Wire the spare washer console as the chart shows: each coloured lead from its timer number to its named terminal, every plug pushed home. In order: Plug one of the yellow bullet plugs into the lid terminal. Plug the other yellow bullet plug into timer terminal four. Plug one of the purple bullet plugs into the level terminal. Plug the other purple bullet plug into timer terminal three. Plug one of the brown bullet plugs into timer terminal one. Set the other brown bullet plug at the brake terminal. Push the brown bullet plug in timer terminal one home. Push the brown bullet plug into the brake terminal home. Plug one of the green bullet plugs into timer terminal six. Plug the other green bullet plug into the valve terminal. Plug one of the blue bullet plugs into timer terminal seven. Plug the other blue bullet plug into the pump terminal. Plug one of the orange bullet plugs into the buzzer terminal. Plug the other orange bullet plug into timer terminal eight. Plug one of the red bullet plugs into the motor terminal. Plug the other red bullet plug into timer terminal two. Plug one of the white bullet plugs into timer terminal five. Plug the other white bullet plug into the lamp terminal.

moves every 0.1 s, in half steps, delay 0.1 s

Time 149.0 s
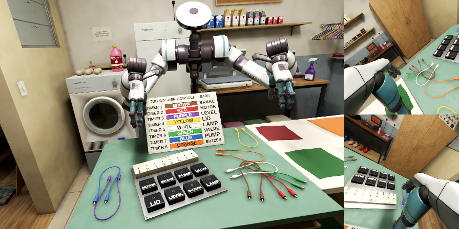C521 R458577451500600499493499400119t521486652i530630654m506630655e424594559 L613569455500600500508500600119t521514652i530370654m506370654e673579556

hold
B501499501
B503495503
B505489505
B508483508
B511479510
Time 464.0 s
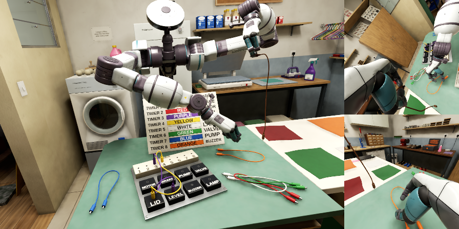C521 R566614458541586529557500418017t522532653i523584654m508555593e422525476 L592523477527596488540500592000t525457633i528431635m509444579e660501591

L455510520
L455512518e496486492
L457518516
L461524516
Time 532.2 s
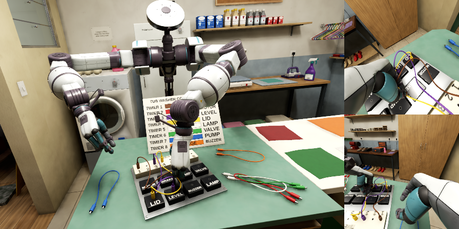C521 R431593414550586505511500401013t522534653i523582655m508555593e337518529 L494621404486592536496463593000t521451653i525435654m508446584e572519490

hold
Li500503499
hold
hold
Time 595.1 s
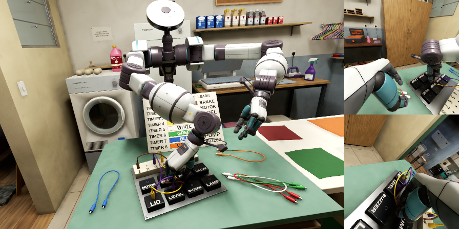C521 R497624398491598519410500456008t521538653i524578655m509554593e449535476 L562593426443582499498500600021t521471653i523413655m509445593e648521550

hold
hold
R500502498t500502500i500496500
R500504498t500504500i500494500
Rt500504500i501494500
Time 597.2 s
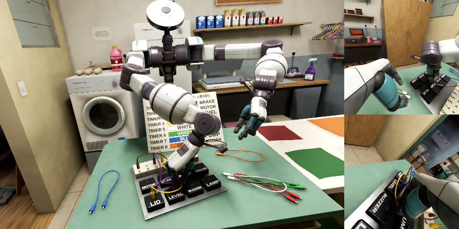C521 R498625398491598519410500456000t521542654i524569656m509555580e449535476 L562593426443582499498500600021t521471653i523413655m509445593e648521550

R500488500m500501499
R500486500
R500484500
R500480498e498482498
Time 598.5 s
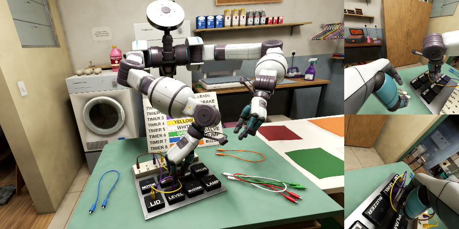C521 R497618397491598517411500455000t520543654i525569656m509556578e444530475 L562593426443582499498500600021t521471653i523413655m509445593e648521550

R487488509485486485500
R481486511483484481500
R483486513481484479500
R481488511481482477500e403476509
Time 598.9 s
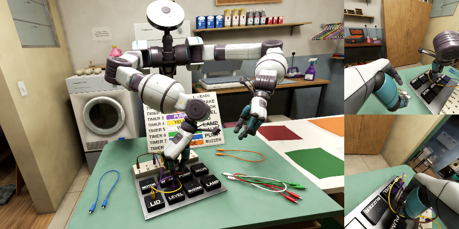C521 R496616399499600507416503447000t519543653i526569656m509556578e430526475 L562593426443582499498500600021t521471653i523413655m509445593e648521550

R483490511481482477500
R483492511481482479500
R481494511481480479500t505521493
R481494511481480477500
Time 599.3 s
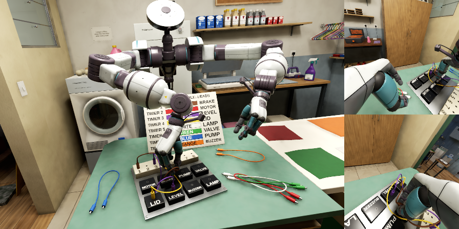C521 R493613401515599494424507435000t519543653i526569656m509556578e411522477 L562593426443582499498500600021t521471653i523413655m509445593e648521550

R481496511483482477500
R481500509483482477500
R484502507481480475500
R484504507481480475500e424518534
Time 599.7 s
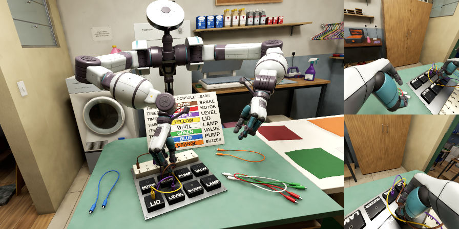C521 R489612403534593483438508422000t520543653i526569656m509556578e389525485 L562593426443582499498500600021t521471653i523413655m509445593e648521550

R481504509481480477500
R484504507483480477500
R484506507483482475500t506521493
R482510507483482475500
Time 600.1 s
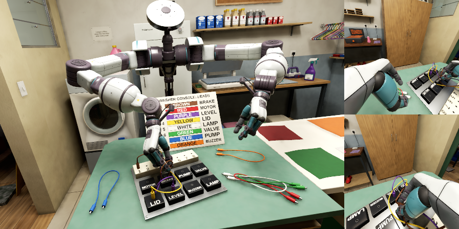C521 R487612404549584478450507414000t520543653i526569656m509556578e378528490 L562593426443582499498500600021t521471653i523413655m509445593e648521550

R482512507483482475500
R484510505483482473500
R484512505483482473500
R484512503485482475500
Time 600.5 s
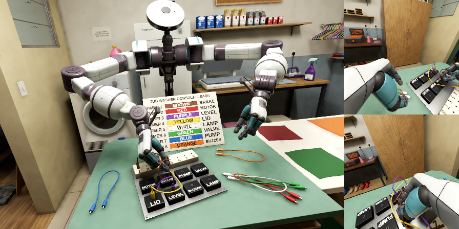C521 R485613406566571477463504407000t520543653i526569656m509556578e366537499 L562593426443582499498500600021t521471653i523413655m509445593e648521550

R484512503487484477500e470548538
R488510501491488481500
R494508502495494488500t503521493i502478491
R496506500498498494500
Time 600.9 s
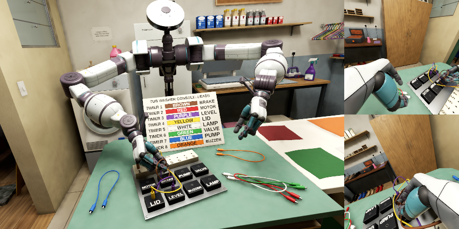C521 R483615407579557480475500403000t520543653i526569656m509556578e359547508 L562592426443582499498500600021t521471653i523413655m509445593e648521550

hold
hold
hold
R500504500502500496500
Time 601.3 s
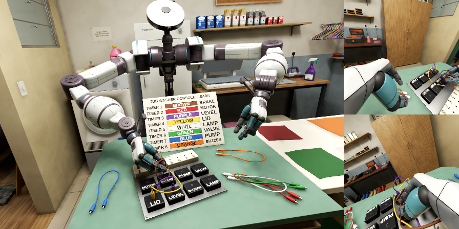C521 R482615407580556480476500403000t519543653i524569656m509556578e359548508 L562593426443582499498500600021t521471653i523413655m509445593e648521550

R500506498506502494500
R500508498510502493500
R502508500510502493500
R500508500510502495500
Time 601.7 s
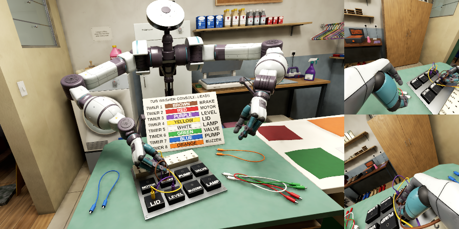C521 R482616407582554482475506403000t519543653i524569656m509556578e359548508 L562593426443582499498500600021t521471653i523413655m509445593e648521550

R500508500508502494500
R500506498
R500512500502500500500
R500512500
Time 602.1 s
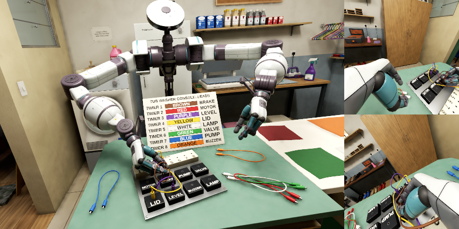C521 R483618407584552484474512404000t519543653i524569656m509556578e359548507 L562593426443582499498500600021t521471653i523413655m509445593e648521550

R500514500
hold
hold
hold
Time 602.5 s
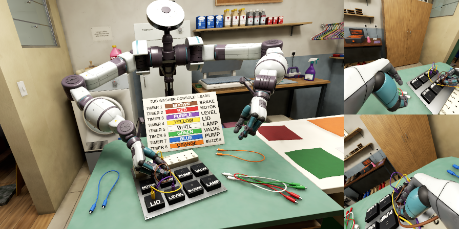C521 R483619407584552484474512404000t520543653i524569656m509556578e360549507 L562593427443582499498500600021t521471653i523413655m509445593e648521550

R502506500
R504506498
hold
hold
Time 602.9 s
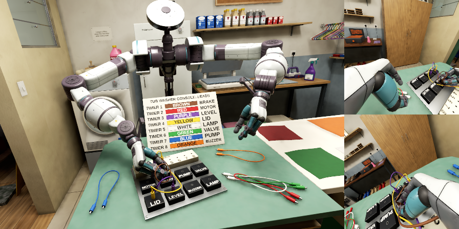C521 R483620407584552484474512404000t520543653i524569656m509556578e360550507 L562593427443582499498500600021t521471653i523413655m509445593e648521550

R498504500500500504500
R498504500502500508500
R500502500501500510500
R500502500501500512500e509464480
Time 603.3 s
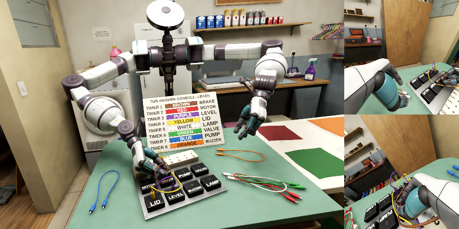C521 R483620407583554484474512404000t520543653i524569656m509556578e361548506 L562593427443582499498500600021t521471653i523413655m509445593e648521550

R498502500501500514500
R498502500501500516500
R496502500501500516500
R496502500501500514500
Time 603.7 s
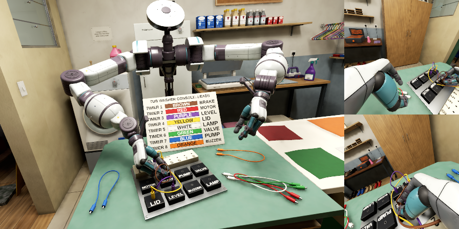C521 R483619407577561484473510404000t520543653i524569656m509556578e363541503 L562593426443582499498500600021t521471653i523413655m509445593e648521550

R494502500501500512500
R496502500501500510500
hold
R496504500
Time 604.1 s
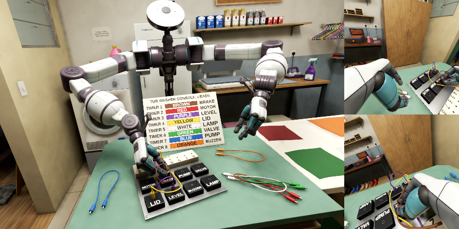C521 R483619407572567485472508404000t521542654i524569656m509556578e364536500 L562593427443582499498500600021t521471653i523413655m509445593e648521550

hold
hold
R494506500500500498500
R494506500500500494500
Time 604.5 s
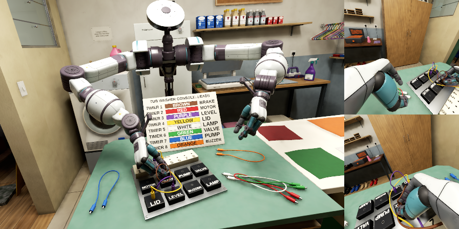C521 R483619407572568485472508404000t521542654i524569656m509556578e365536500 L562593427443582499498500600021t521471653i523413655m509445593e648521550

R492506500500500492500
R492506500499500490500
R494508502499500490500
R494508500498502492500
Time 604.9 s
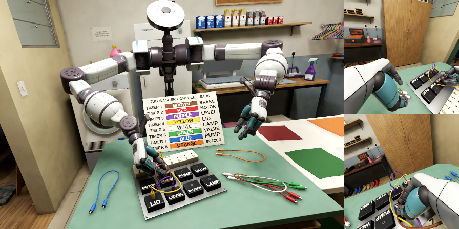C521 R482619407577562485473509404000t521542654i524569656m509556578e362541503 L562593426443582499498500600021t521471653i523413655m509445593e648521550

R496506500500502494500
R496506500500500498500
hold
hold
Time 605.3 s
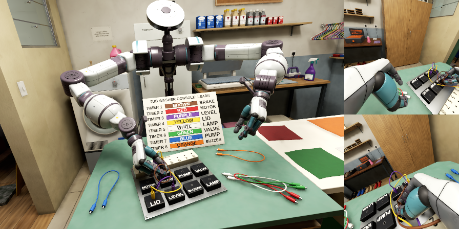C521 R482620407579560484473510404000t521542654i524569656m509556578e361543504 L562593427443582499498500600021t521471653i523413655m509445593e648521550

Rt503527490i505474489
Rt503528490i505472488
hold
Rt504529490
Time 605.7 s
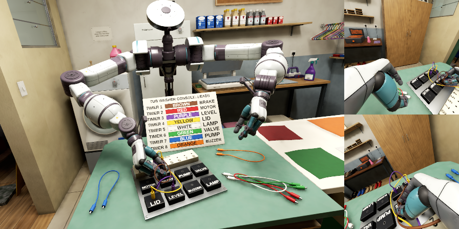C521 R482620407579560484473510404000t521543654i525569656m509556578e361543504 L562593427443582499498500600021t521471653i523413655m509445593e648521550

hold
hold
R496506500
R496510500
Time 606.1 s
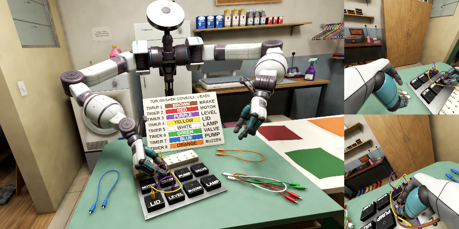C521 R482620407579560484473510404000t521543654i526569656m509556578e361543504 L562593427443582499498500600021t521471653i523413655m509445593e648521550

R496514498
R498516498
R498518500
R496520500
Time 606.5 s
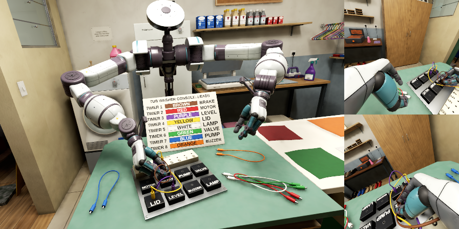C521 R482620407579559484473510404000t522543654i526569656m509556578e362544504 L562593427443582499498500600021t521471653i523413655m509445593e648521550

R496522500
R498524500
R498522500
Re504500496
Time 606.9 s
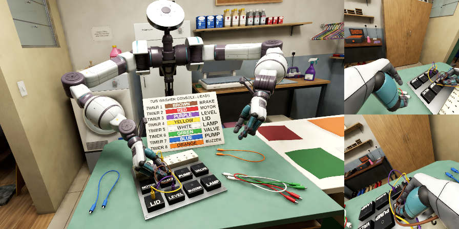C521 R482622407579559484473510404000t523543654i526569656m509556578e362545504 L562593427443582499498500600021t521471653i523413655m509445593e648521550

hold
hold
hold
R500512500t502526490i503475489m500499501
R500508500t500512495i500490495m500499506
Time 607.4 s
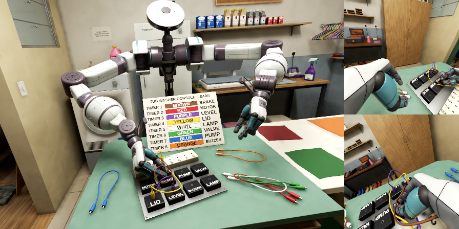C521 R482622407579559484473510404000t523543654i526569656m509556578e362544504 L562593427443582499498500600021t521471653i523413655m509445593e648521550

R500508500t499497499i498507499m500501509
R498508500t500492500i499513500m500499511
R496502500t499491500i498514500m500499508
R494492500500498502500t500492500
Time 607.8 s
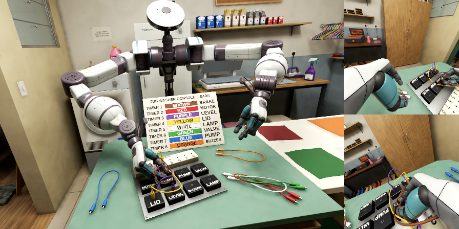C521 R482622407579560484473510404005t522539653i524574655m509556588e362544504 L562593426443582499498500600021t521471653i523413655m509445593e648521550

R488484503t500495500i499504500m500500502
R482474505500496504500i500499500
R472462504500492508500i500499500
R464448502499488512500t500501500i500499500
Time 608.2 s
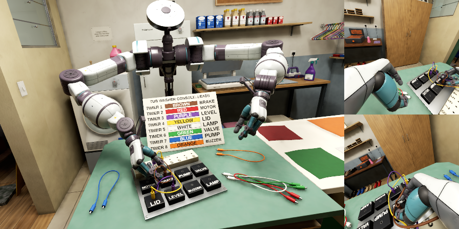C521 R479619407578561485474509404017t521532653i523583655m509554592e360540505 L562593426443582499498500600021t521471653i523413655m509445593e648521550

R460436498499484516500t500502500
R462430496499482518500t500503500e494390500
R464430492499480520500e502390500
R466436492501480520500e514382497
